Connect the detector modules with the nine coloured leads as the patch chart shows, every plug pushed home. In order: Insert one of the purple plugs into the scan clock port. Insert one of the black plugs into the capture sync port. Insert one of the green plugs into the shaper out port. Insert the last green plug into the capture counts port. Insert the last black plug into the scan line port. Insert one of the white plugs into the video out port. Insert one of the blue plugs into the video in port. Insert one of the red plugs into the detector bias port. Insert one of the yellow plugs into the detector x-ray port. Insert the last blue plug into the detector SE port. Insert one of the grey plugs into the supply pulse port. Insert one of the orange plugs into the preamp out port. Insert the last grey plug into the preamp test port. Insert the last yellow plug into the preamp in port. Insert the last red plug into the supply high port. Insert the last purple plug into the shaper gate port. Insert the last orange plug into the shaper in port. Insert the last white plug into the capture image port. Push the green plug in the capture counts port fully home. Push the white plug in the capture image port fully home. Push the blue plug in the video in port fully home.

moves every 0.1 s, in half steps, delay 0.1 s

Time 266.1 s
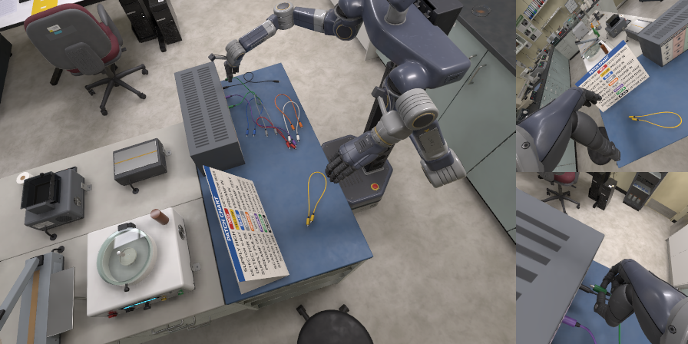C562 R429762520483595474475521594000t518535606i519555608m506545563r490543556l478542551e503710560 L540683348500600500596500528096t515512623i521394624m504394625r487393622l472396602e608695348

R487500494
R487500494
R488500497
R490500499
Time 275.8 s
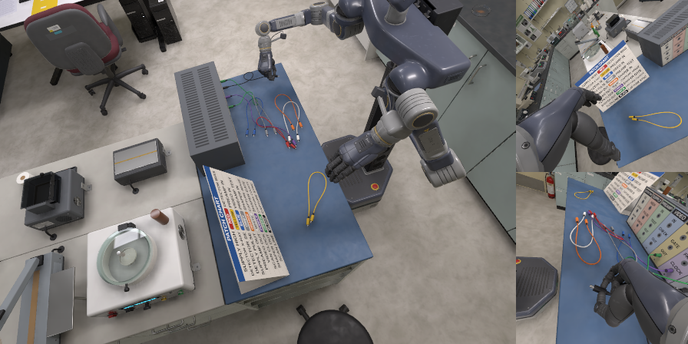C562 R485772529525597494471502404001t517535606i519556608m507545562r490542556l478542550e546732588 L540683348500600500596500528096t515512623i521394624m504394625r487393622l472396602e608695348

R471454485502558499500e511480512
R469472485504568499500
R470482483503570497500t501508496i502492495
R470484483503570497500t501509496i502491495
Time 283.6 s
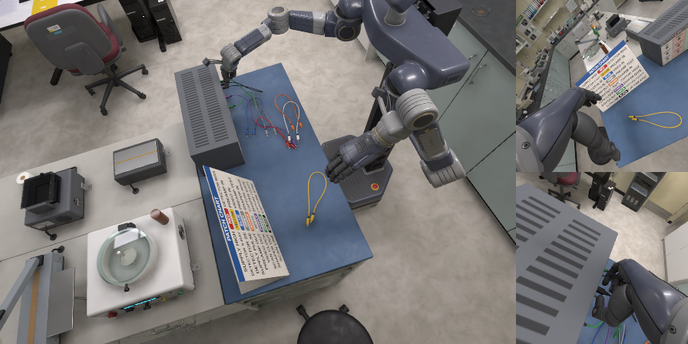C562 R428751502485596476476520595011t518528606i517566608m507544571r490541562l478540556e496704545 L541683348500600500596500528096t515512623i521394624m504394625r487393622l472396602e608695348

R524472503500498500500r500500502l500500502
R535464500500494500500r500500502e505480518
R552466486502486501500e505482518
R563474468504476501500r500499501e506490516
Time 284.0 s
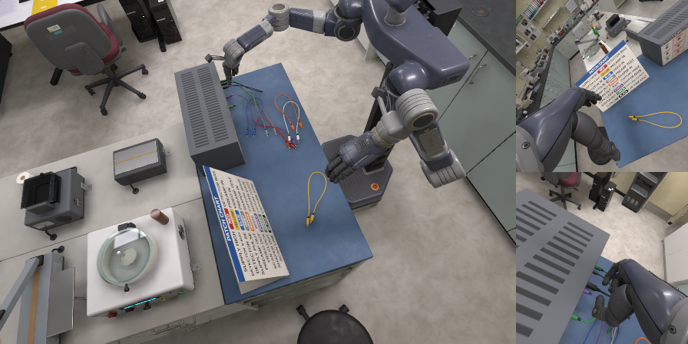C562 R433746502485596476474520595011t518529606i517566608m507543574r490541565l478539559e497702548 L540683348500600500596500528096t515512623i521394624m504394625r487393622l472396602e608695348

R575488449503464503500e506484514
R584502439505454504500l501500501e508476517
R590520434505448504500e503490505
R590530432505446506500e499508498
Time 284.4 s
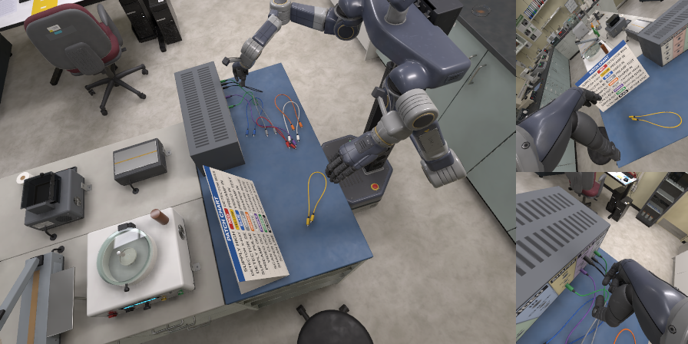C562 R449743491489596476450516585011t518529606i517566608m507543574r490540566l479539559e498698552 L541683348500600500596500528096t515512623i521394624m504394625r487393622l472396602e608695348

R590538432503444505500e497516495
R588540434502444507500e495516488
R588542434502444507500e491518481
R590540432502444507500e489518474 Le498498499
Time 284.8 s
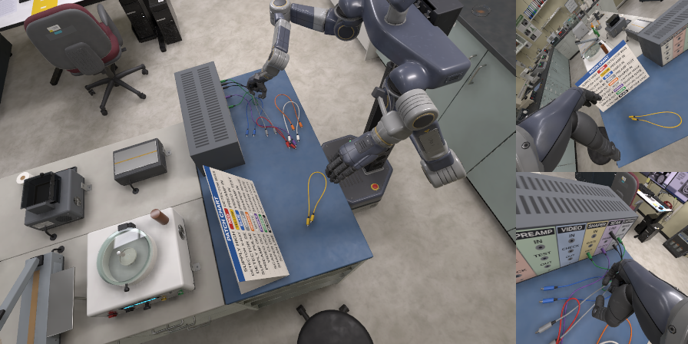C562 R469751476494597476419510558011t518529606i517566608m507543574r490540566l479539560e498700551 L541683348500600500596500528096t515512623i521394624m504394625r487393622l472396602e608695348

R590540432500446506500e489524466
R590540432498446506500e490532464
R588540434498446508500
R585540435498450508500
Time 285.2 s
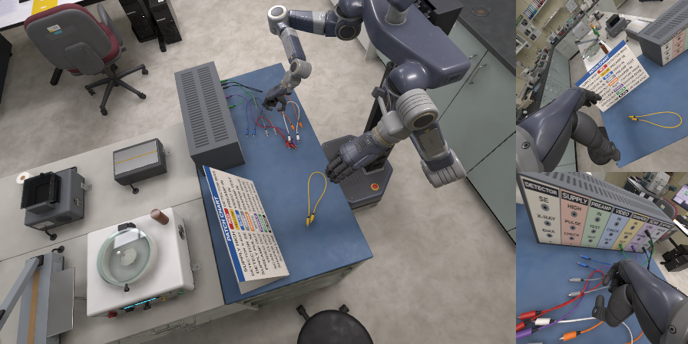C562 R488760461500597475402505520011t518529606i517566608m507543574r490540566l479539560e496705544 L541683348500600500596500528096t515512623i521394624m504394625r487393622l472396602e608695348

R580536440498460506500
R569530449499470504500e492516441
R550522464498484501500
R531512480498494499500
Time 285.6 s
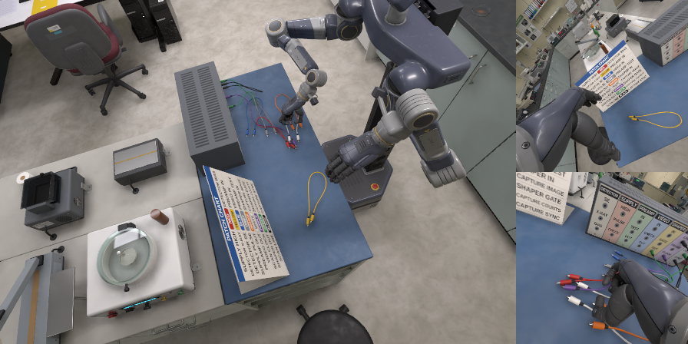C562 R506768447503597475401500488011t518529606i517566608m507543574r490540566l479539560e493711531 L541683347500600500596500528096t515512623i521394624m504394625r487393622l472396602e608695348

R514504494
hold
hold
hold
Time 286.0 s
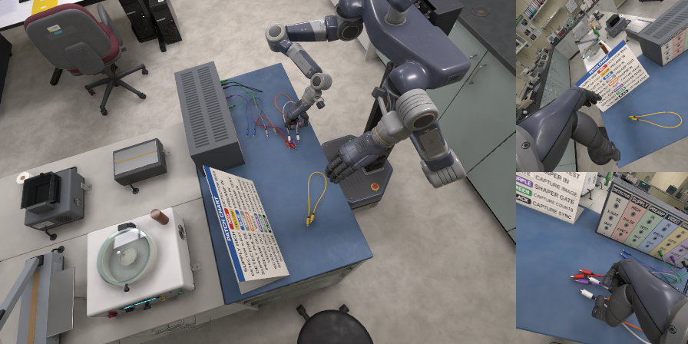C562 R510770444504597475401500485011t518529606i517566608m507543574r490540566l479539560e493713527 L541683348500600500596500528096t515512623i521394624m504394625r487393622l472396602e608695348

R503514497500504500500
R505532491500508500500
R506542487500510500500
R506546487500508500500e506526471
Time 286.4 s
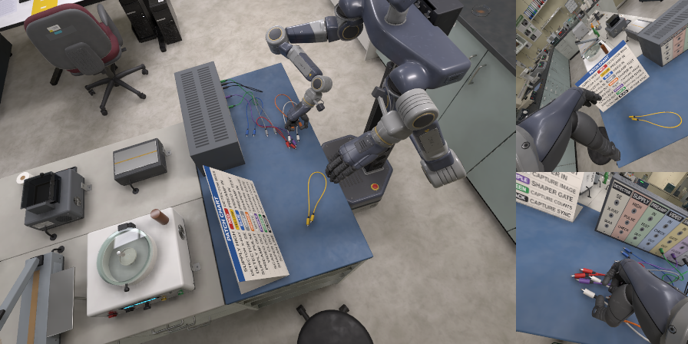C562 R510774443503597474401500488011t518529606i517566608m507543574r490540566l479539560e494715524 L541683348500600500596500528096t515512623i521394624m504394625r487393622l472396602e608695348

R505540491e507518477
R502532494499502502500e503516488
R501522498e502510494
R500512500
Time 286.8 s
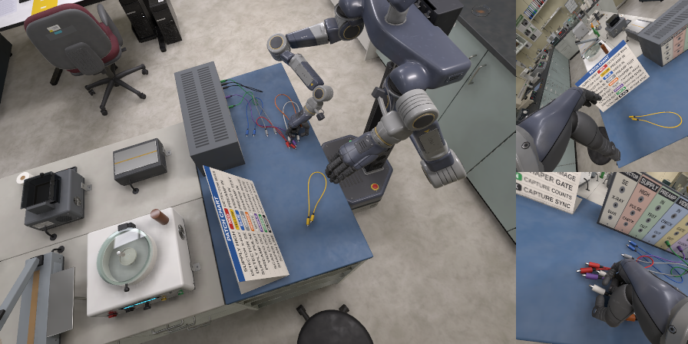C562 R511782440502597474400500492011t518529606i517565608m507543574r490540566l479539560e495720520 L541683347500600500596500528096t515512623i521394624m504394625r487393622l472396602e608695348

R499506502
hold
Rt500504500i500496500
Rt500505500
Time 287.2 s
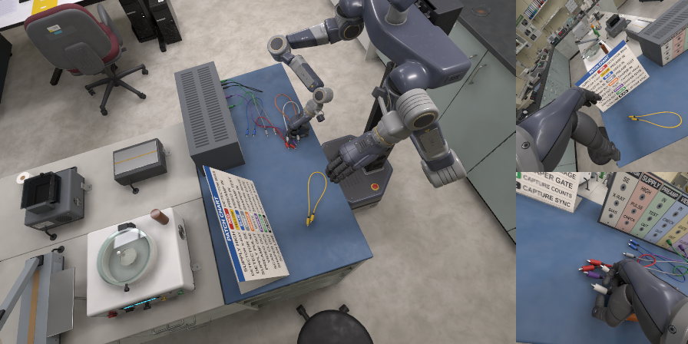C562 R510784440501597474400499492011t518529606i517565607m507543574r490540566l479539560e495721519 L541683348500600500596500528096t515512623i521394624m504394625r487393622l472396602e608695348

Ri501495500
Ri501495500
Ri501495500
Rt499501500i500495500
